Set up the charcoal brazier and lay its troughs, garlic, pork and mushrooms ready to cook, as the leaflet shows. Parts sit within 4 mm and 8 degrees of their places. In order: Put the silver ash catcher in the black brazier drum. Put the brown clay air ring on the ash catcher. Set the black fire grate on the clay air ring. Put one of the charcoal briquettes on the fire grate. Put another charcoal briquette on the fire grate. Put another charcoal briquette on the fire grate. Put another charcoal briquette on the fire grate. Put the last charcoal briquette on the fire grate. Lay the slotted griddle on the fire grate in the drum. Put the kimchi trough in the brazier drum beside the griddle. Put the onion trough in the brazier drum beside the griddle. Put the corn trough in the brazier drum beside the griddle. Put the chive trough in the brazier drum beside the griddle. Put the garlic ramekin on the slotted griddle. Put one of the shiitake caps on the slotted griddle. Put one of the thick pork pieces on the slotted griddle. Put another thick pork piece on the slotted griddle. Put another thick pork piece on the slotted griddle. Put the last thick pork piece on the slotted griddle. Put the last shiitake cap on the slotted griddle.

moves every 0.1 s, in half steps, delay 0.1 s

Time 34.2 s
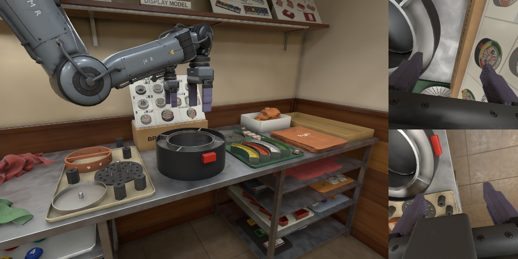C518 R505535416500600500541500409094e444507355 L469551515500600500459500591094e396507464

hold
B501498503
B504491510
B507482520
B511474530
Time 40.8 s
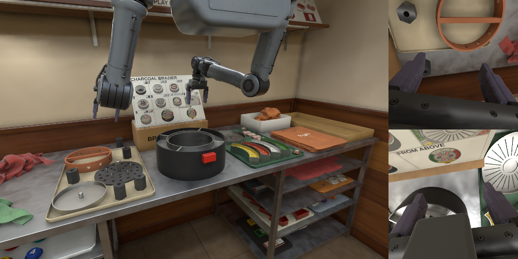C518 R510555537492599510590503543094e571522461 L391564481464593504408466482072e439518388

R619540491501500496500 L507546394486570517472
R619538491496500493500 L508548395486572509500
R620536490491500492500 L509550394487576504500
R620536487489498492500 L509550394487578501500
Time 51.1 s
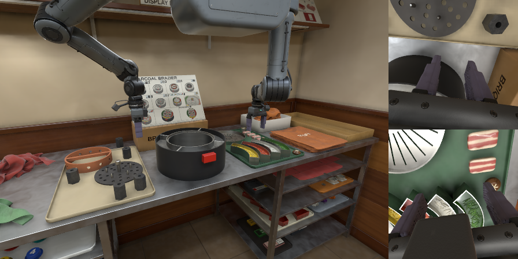C518 R590590530500600500589500545094e577522441 L432578470500600500467500594040e391467427

L381526501500494500500e486488466
L381526501500494500500
L383528499501494501500
L387528501501496501500
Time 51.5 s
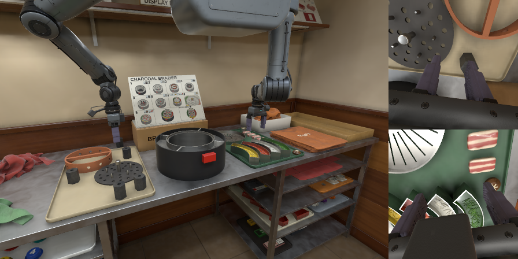C518 R589590530500600500590500545094e577522441 L403585471500600500462500593040e388464418

L390528501500496500500
L401526503500496500500
L417526502
L435524500501498501500
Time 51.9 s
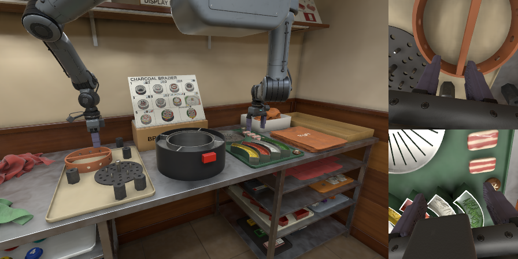C518 R589590530500600500589500545094e577522441 L382590471500600500460500592040e389466419

L449522500
L469518500
L483516500
hold
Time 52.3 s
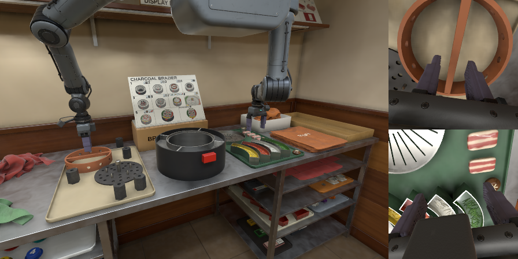C518 R590590530500600500590500545094e577522441 L373595471500600500459500591040e392471423

hold
hold
L499524501
L499544501
